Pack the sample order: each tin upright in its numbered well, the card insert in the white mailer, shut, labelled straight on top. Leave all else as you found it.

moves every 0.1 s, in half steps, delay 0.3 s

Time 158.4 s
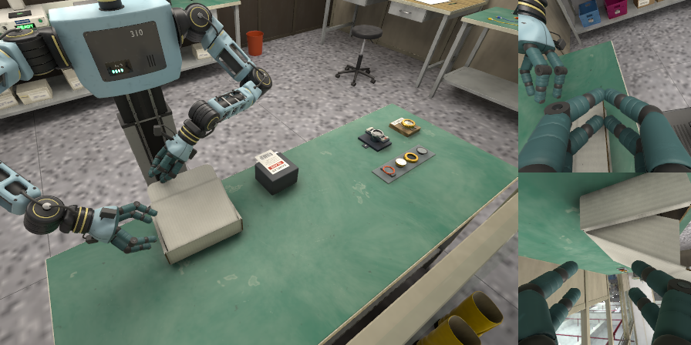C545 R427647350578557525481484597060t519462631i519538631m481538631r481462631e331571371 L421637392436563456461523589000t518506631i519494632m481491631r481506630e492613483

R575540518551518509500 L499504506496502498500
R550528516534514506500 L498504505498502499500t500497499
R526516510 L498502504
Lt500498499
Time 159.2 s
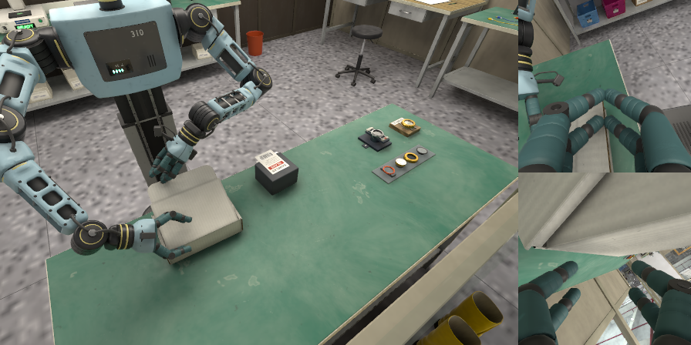C545 R444656353579550536496445584060t519462631i519538631m481538631r481462631e352583373 L421639392436562455463525589000t518506631i519494631m481492630r481507630e492613484

R505506518486492492500 L498504504498502499500
R506508527481488489500 L498506505
R505508528478486490500 L498506505496504498500
R502508525478484490500 L496514509495504496500
R502506521476484489500 L494524515494506495500
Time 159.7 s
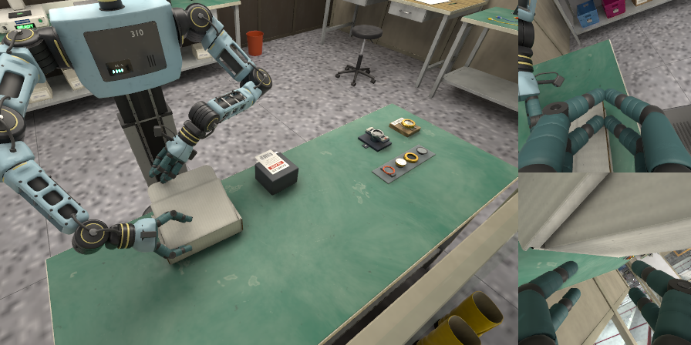C545 R444657354579550536493449586060t519462631i519538631m481538631r481462631e352584373 L421639392436562455463526589000t518506631i519493631m481492630r481507630e492613484

R500508515478486490500 L491540520490508493500t500498499
R498512514478488490500 L489552524486514492500m500503499
R498516514478486490500 L489562526480520487500
R498516514478486490500 L489568526473526482500
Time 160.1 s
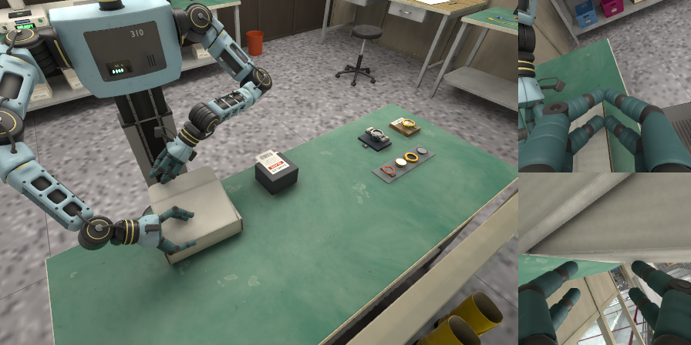C545 R445658358579550536482462591059t519462631i519538631m481538631r481462631e351585373 L420642394436562455466529589000t518506631i519493631m481493630r481507630e492614486

R499516513478486490500 L490572522469528477500
R500514511480488491500 L494572519467528476500t500498499
R499510508484490493500 L495572515465528476500
R499508506489494495500 L500566511465528476500
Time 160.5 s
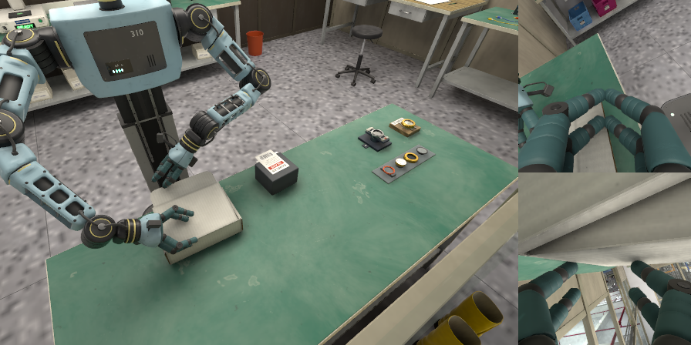C545 R445660360579549536474474593059t519462631i519537631m481538631r481462631e350587373 L418652398435562455479542588000t518506631i519494631m481494630r481507630e490616490

L501546507473520482500
Li500503498
hold
L500504500
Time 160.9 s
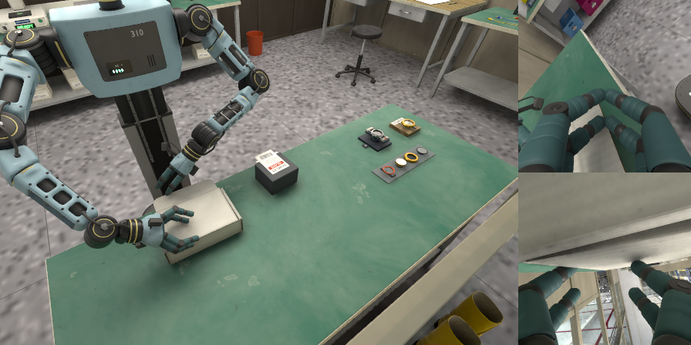C545 R445662361579550536468483593060t519461631i519538631m481538631r481462631e350588374 L418664400437562453500560580000t518507631i519494631m481494630r481508631e490617492

Rt500501500
hold
hold
Rt500502500 L503514499488508492500
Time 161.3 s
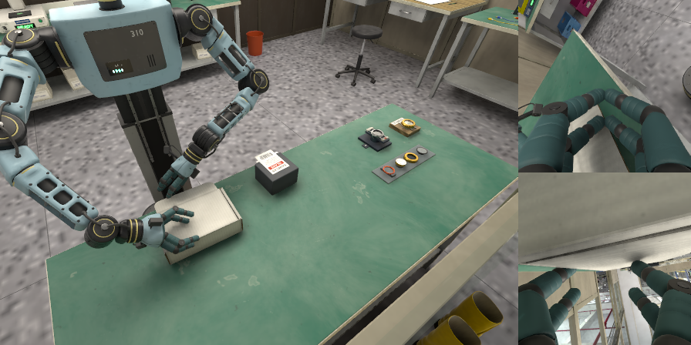C545 R445662361579549536468484593060t519461631i519538631m481538631r481462631e350589374 L418665400437562452504564577000t518506630i519493630m481493630r481508631e489617492

L503528497475518482500
R499500502502500501500 L506538496463524475500
R500498500505502502500 L507536494460526471500
R503496497515508506500 L508526492462524472500
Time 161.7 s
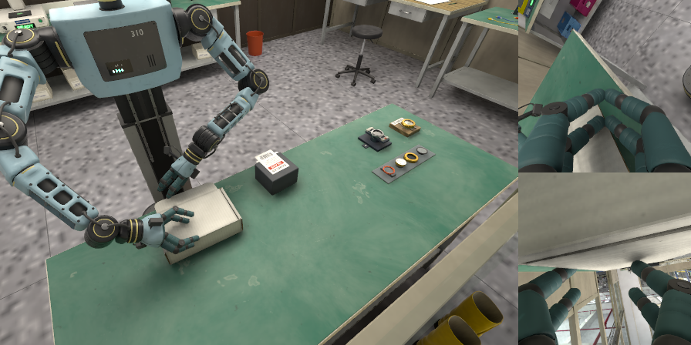C545 R445662361579549536468484593060t519461631i519538631m481538631r481462631e350589374 L418666400437561452507566575000t518506630i519493630m481493630r481508631e489617492

R506494496526516511500 L508514492465522471500
R509492495531520514500 L508496492469516475500
R509494495533520515500 L508482492474512480500
R506494496531518514500t500504501e520490500 L509472489479508484500
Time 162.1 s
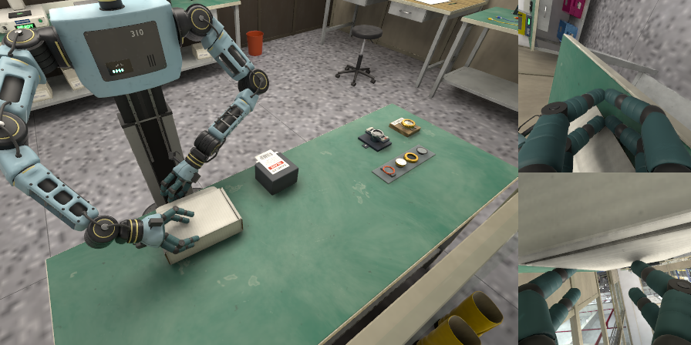C545 R445662360579549536470479593060t519461631i519538631m481538631r481462631e351588374 L419672400440560447528578556000t518506630i519493630m481493630r481508631e489617492

R506496496529518513500 L509470484481504485500
R505498498527516514500t500507500 L512474479482502486500
R505498498525516513500t501509500 L513476475483500488500
R504498500526514511500t501509500 L514476473487498490500
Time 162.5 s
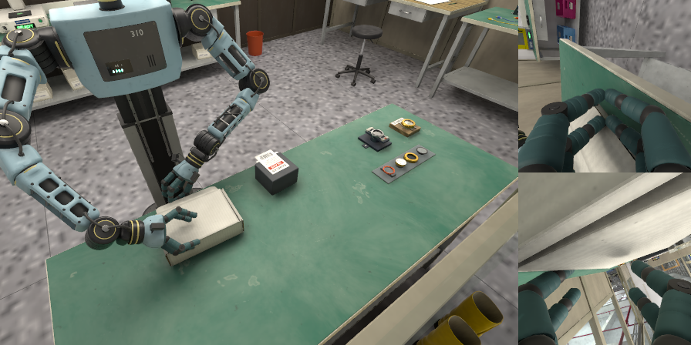C545 R447660359579549536483461590064t518457631i519538631m481538631r481462631e354587374 L420670399443559443541581542000t518506630i519493630m481493630r481509631e490617493

R504500500526514511500t502509500 L514476473490496493500
R502500501524514511500t502509499 L514474473493490497500
R502500501522512510500t502510499 L512470473497482503500
R501500503518510508500 L510470474501474512500
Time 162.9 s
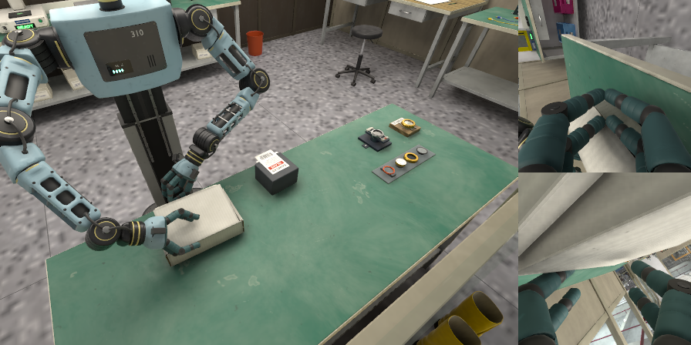C545 R448660357579550536494448585063t518459632i519538631m481538631r481462631e356586374 L422666395446557438547581535000t518506630i519493630m481493630r481509631e490617493

R500500504515508506500 L507472475509468519500
R499500506507504503500 L504476476514462528500
R499500508502500501500 L503480477518460534500
R496500509495496498500 L500486485520460539500i500504499
